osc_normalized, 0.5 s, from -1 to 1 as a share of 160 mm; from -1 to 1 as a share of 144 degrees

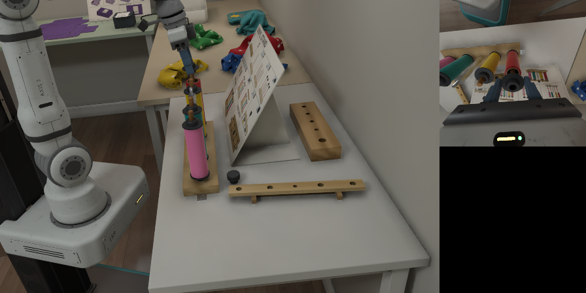R 295 331 226, 17 5 -98, -35 94 -1, 48. Camera 734 -673 623, -30 80 -53, 95 29 -9

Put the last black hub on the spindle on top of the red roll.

[-0.001, 0.002, -0.198, 0.000, 0.000, 0.000, 0.21]
